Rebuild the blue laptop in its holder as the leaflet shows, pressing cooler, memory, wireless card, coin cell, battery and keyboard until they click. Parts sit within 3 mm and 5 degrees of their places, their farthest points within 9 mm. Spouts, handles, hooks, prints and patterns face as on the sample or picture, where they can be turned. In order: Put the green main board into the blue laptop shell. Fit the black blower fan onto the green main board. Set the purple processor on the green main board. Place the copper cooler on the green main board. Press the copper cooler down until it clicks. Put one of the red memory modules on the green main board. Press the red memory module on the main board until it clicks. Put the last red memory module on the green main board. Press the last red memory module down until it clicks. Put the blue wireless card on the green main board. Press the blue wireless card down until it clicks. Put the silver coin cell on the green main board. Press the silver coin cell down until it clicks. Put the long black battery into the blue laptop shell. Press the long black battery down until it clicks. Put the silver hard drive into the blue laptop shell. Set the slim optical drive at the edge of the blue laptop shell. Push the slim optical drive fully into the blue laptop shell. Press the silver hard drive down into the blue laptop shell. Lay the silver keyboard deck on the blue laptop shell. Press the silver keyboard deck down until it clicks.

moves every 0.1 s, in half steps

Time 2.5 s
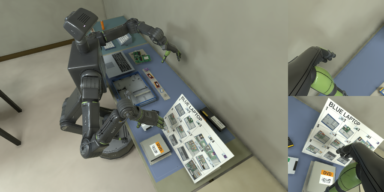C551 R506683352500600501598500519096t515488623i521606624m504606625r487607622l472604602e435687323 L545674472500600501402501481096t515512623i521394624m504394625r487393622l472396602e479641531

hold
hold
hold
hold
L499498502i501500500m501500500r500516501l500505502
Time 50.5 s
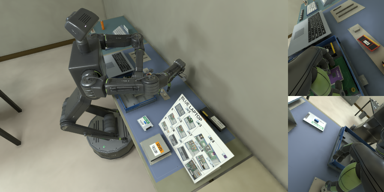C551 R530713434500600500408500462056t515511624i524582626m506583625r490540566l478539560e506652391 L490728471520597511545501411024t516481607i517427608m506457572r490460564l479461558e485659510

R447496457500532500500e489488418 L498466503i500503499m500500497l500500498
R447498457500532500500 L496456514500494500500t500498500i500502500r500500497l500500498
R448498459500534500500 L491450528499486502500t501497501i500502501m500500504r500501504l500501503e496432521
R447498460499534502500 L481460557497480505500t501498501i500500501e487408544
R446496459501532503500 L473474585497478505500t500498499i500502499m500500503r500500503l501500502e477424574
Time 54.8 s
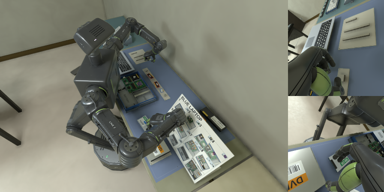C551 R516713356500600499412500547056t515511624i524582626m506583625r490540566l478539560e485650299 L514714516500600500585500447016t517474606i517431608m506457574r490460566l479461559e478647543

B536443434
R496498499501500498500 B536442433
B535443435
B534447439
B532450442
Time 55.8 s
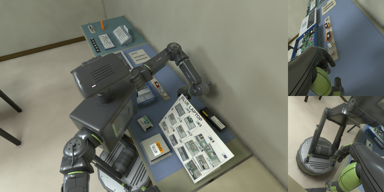C551 R504713269500600500438500578056t515511624i524582626m506583625r490540566l478539560e453650230 L567714417500600501557501418016t517474606i517431608m506457574r490460566l479461559e544647457

B508490488
hold
hold
hold
hold
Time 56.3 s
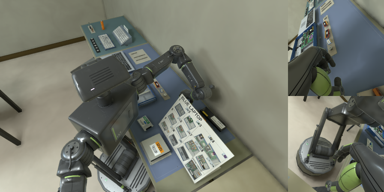C551 R502713266500600500439500579056t515511624i524582626m506583625r490540566l478539560e451650227 L568714413500600500555500417016t517474606i517431608m506457574r490460566l479461559e547647452

hold
L513500477
L528502458
L539504442
L545504432
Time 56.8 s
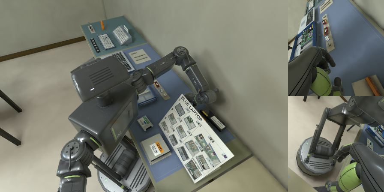C551 R503713266500600500439500580056t515511624i524582626m506583625r490540566l478539560e451650227 L574715405500600500555501417016t517474606i517431608m506457574r490460566l479461559e553645444

L549504427
L551506423
L551508423e535496411
L549512427
L542524437499502497500
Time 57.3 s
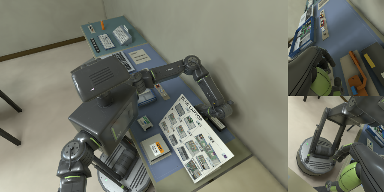C551 R503713266500600500439500580056t515511624i524582626m506583625r490540566l478539560e451649227 L587717386499600501555501417016t517474606i517431608m506457574r490460566l479461559e564644420

L531534453
L518540473
L506538492
L500522500
L499506502
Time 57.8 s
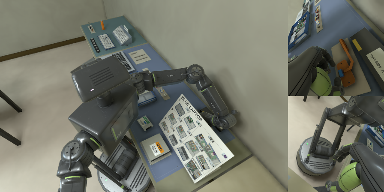C551 R502713266500600500439500580056t515511624i524582626m506583625r490540566l478539560e451650227 L593727377500600501554501416016t517474606i517431608m506457574r490460566l479461559e566650410

hold
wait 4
L498498503
hold
hold
hold
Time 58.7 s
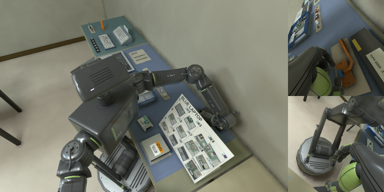C551 R502713266500600500439500580056t515511624i524582626m506583625r490540566l478539560e451650227 L593727377500600500554500416016t517474606i517431608m506457574r490460566l479461559e566650410

L496514502500502500500
L493532503
L493532503
L497522501
L499510502
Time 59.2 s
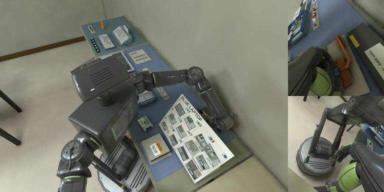C551 R502713266500600500439500580056t515511624i524582626m506583625r490540566l478539560e451650227 L592734377500600500554500416016t517474606i517431608m506457574r490460566l479461559e567653410

L499502502
Lt501495500i500504500
Li500504501
Li500504501
Lt500501500i500504500
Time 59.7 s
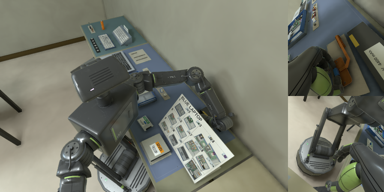C551 R502713266500600500439500580056t515511624i524582626m506583625r490540566l478539560e451650227 L592734377500600501554500416010t517471606i517435607m506457574r490460566l479461559e567653409

Lt500503500i501504500
Li501504500
Li501504501
Li500504501
Li500504501
Li500505500
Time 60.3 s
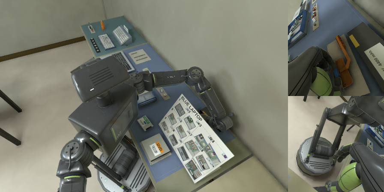C551 R502713266500600500439500580056t515511624i524582626m506583625r490540566l478539560e451650227 L592734378500600501554500416011t517474606i518440608m506457574r490460566l479461559e567653410

hold
Lt500499500i499500500
Lt500496499i500501499m500500499
Lt500493498i501504498m500500497r500500497l500500498
Lt500493497i501506497l501500497
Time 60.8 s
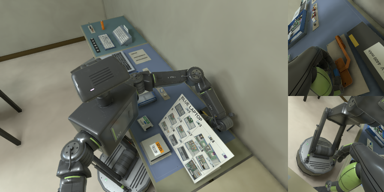C551 R502713266500600500439500580056t515511624i524582626m506583625r490540566l478539560e451650227 L592734377500600500554500416008t518471607i518441608m506457572r490460564l479461558e567653409

L496502502499500502500i501507497m500500497r500500497
Lm500500497r500500497l501499497
Lt500496497m500500497r500500497
hold
Lm500500497r500499497l500500498
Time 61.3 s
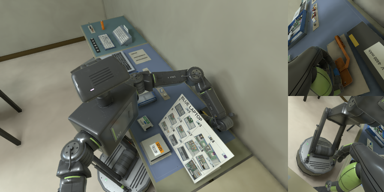C551 R502713266500600500439500580056t515511624i524582626m506583625r490540566l478539560e451650227 L592733377500600500553500415007t518470607i518440608m506457568r490460560l479460554e567653409

L498496503
L498488503m500500497r500499497l500500498
L499478502
L498468499m500499497r500499498l500499499
L498460499
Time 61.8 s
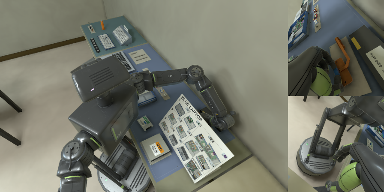C551 R502713266500600500439500580056t515511624i524582626m506583625r490540566l478539560e451650227 L592729377500600500554500416007t518470607i518439608m506456564r490459557l479460552e566651411

L497454501500502500500
L498450506500508500500m500499499r499498499l500499499
L496450514500516500500e493468517
L491454535500524500500
L487460556500528500500
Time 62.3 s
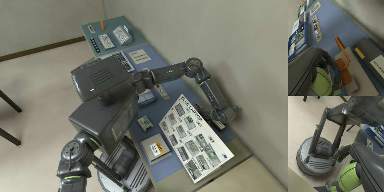C551 R502713266500600500439500580056t515511624i524582626m506583625r490540566l478539560e451649227 L591716382500600500541500409008t518470607i518439608m506455563r490457556l478459551e565644417

L486468565500526500500
L487476563500524500500
L489484553500520500500
L491488539502516501500
L493492522503510499500
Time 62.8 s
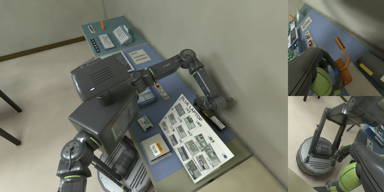C551 R502713266500600500439500580056t515511624i524582626m506583625r490540566l478539560e451650227 L588711397499600500523500403008t518470607i518439608m506455563r490457556l478459551e559641433

hold
hold
hold
B498501503
B491502513
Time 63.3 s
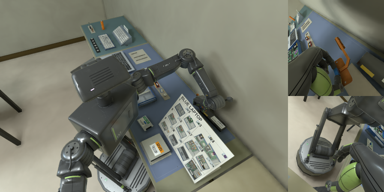C551 R503713266500600500439500579056t515511624i524582626m506583625r490540566l478539560e451650227 L588711398500600501523501403008t518470607i518439608m506455563r490457556l478459551e558641434

B481504527
B472505541
Lt499497497i502509495 B465506553
B458507562
B453508568
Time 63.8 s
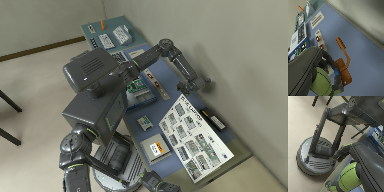C551 R504713289500600500425500566056t515511624i524582626m506583625r490540566l478539560e459649238 L563711434500600500541500409008t518470607i518440608m506455563r490457556l478459551e531641461

B451508572
B451507573
L499498497500500500500 B452507572
B456507566
B461506558
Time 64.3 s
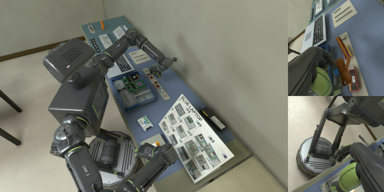C551 R498713320500600500410500544056t515511624i524582626m506583625r490540566l478539560e469650259 L517711475500600500563500423008t518470607i518440608m506455563r490457556l478459551e479641492

B468505547
B476504536
B485503522
L504498498
hold
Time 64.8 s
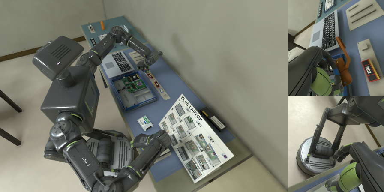C551 R494713330500600500407501536056t515511624i524582626m506583625r490540566l478539560e471650269 L498711486500600500570500429008t518470607i518440608m506455563r490457556l478459551e454641501

hold
hold
hold
hold
hold
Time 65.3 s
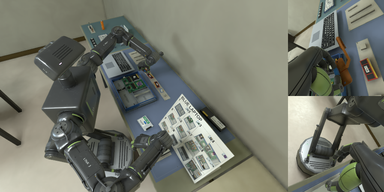C551 R494713329500600500407500536056t515511624i524582626m506583625r490540566l478539560e471650269 L499711486500600500570500429008t518470607i518440608m506455563r490457556l478459551e454641501

hold
hold
hold
L483502482503510499500
L468508465503518499500
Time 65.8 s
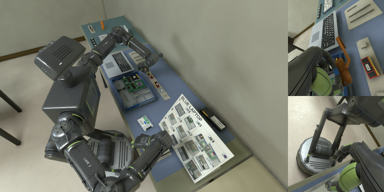C551 R495713329500600500407500536056t515511624i524582626m506583625r490540566l478539560e471650269 L498712484500600501568501427008t518470607i518440608m506455563r490457556l478459551e454641501

L460512452503524499500
L454514446503528499500
L456516447506528499500
L460520452506526499500
L470526466503522499500
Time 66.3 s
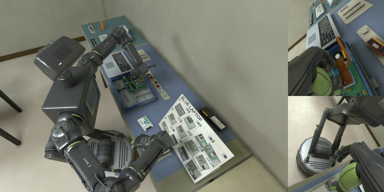C551 R495713329500600500407500536056t515511624i524582626m506583625r490540566l478539560e471650269 L487717470502600505546504411008t518470607i518440608m506455563r490457556l478459551e456642500

L483528479500518500500
L491518492500510500500
hold
hold
L498496499
L498498499
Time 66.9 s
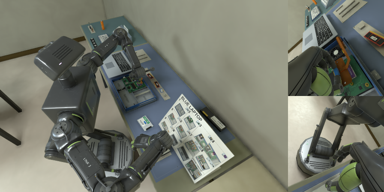C551 R495713329500600500407500536056t515511624i524582626m506583625r490540566l478539560e471650269 L485721468502600505541504409008t518470607i518440608m506455563r490457556l478459551e458644499

L500502500501498498500
L502508501504496498500
L501516503
L499522502
L497524501
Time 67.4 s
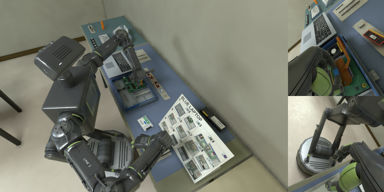C551 R495713329500600500407500536056t515511624i524582626m506583625r490540566l478539560e471650269 L486725469503600506542505409008t518470607i518440608m506455563r490457556l478459551e459646499

L497520501e509504494
L500512500
L500504500
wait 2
Lt499498499i501507496
Lt499499500i500503499
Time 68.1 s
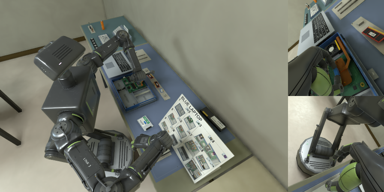C551 R495713329500600500407500536056t515511624i524582626m506583625r490540566l478539560e471649269 L486728469503600506542505409008t517470607i518440608m506455563r490457556l478459551e461646498

Lt500501500i500499500
L498500499t500504501i500497500
Lt500504500i500496500
hold
Lt500503500
hold
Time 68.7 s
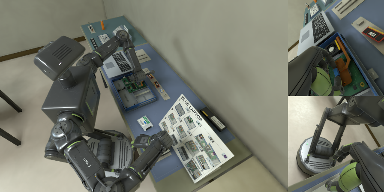C551 R495713329500600500407500536056t515511624i524582626m506583625r490540566l478539560e471649269 L486728469503600506542505409013t517473606i518435609m506455563r490457556l478459551e461646498

Lt500503500
L497506501
L497512501
L498518499
L498522499500500500500t500498501i499499500m500502512r500503510l501502508
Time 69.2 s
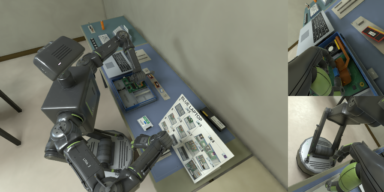C551 R494713329500600500407500536056t515511624i524582626m506583625r490540566l478539560e471649269 L486729469504600507542505409015t517474604i518434607m506455563r490457556l478459551e461647498

L497526501t500500501i500501499m500502511
L497532501t500497501i500505499m500501507r500501506l501501505
Lt500496501i501508499m500500497r500499498l500499498
L495530504i501507500m500500497r500500497
Li501508500m500500497r500500497
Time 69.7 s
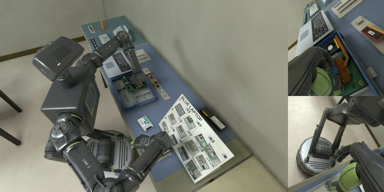C551 R494713329500600500407500536056t515511624i524582626m506583625r490540566l478539560e472649269 L486730468504600507542505409009t517470602i518435605m506457570r490459562l478460555e461647497

L495528504m500500497r500500497l501499498
L496518502
L498508503m500500497r500499497l500499498
L498500503m500500497r500499497l500500498
L496492502t500501502i500504500l500500498
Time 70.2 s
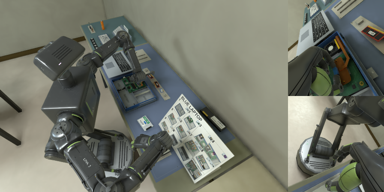C551 R495713329500600500407500536056t515511624i524582626m506583625r490540566l478539560e471650269 L486729468503600506542504409007t517469604i518438607m507457565r490458558l478459552e461647498

L496488502t500502501i500503500m500499499r500499499
L497486501t500502501i500501500m500499501r500499501l500500501
Li500502500m500499502r500500502l500501502
Lm500500503r500501503l501501503
Li499494501m500500506r500501505l500501504
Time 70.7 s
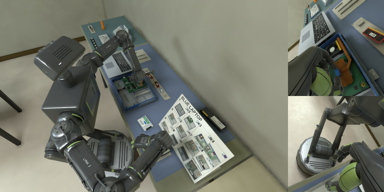C551 R494713329500600500407500536056t515511624i524582626m506583625r490540566l478539560e471649269 L486727469503600506542505409009t517472606i518439607m507456566r490458559l478460554e460646498

Lm500500506r500501504
Lm500500506
Li500499500r500500502l500500502
L497494501r500500502
L497488501r500500502
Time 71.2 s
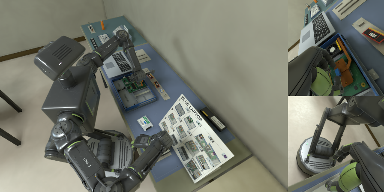C551 R495713329500600500407500536056t515511624i524582626m506583625r490540566l478539560e471649269 L486727469503600507542505409012t517472606i517433608m507456574r490459564l478460558e460646498

L500480500t500501501r500500502l501500501
L500470500
L503466499500492500500t499508501i499493500
L510468499500478500500l500501501
L521476502497468501500
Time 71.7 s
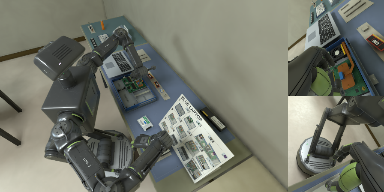C551 R494713329500600500407500536056t515511624i524582626m506583625r490540566l478539560e471649269 L487719469502600506552504414022t516479607i516427608m507456574r490459566l479461559e459643498

L531484501497466501500
L535490502499466502500e522496481
L535494502500466500500e522496481
L537496503498464499500e522502481
L537498503498466499500e522504481
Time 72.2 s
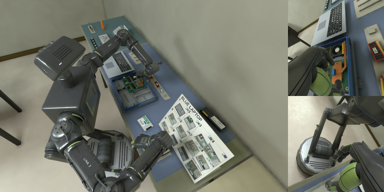C551 R495713329500600500407500536056t515511624i524582626m506583625r490540566l478539560e471649269 L497717469500600505577503436024t516480607i516426608m507456574r490459566l478461560e464643495

L537498503498466499500
L537498503498466499500
L537498503498466499500
L535498502498466499500
L535498502498466499500
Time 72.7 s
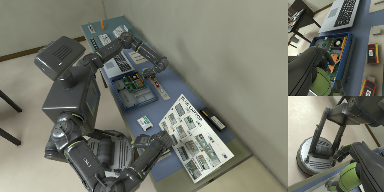C551 R495713329500600500407500536056t515511624i524582626m506583625r490540566l478539560e471650269 L508717470499600503593502464024t516480607i516426608m507456574r490459566l478461560e469645490

L537500503498466499500
L537500503499466497500
L534502503499466497500
L534504503498464499500
L534510503498466499500
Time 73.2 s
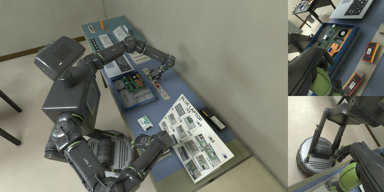C551 R495713329500600500407500536056t515511624i524582626m506583625r490540566l478539560e471650269 L518719471498600501600502497024t516480607i516426608m507456574r490459566l478461560e475649484

L532516502499466497500
L526522500499466497500
L516526501499466497500
L506532502499466497500
L500526500499474497500
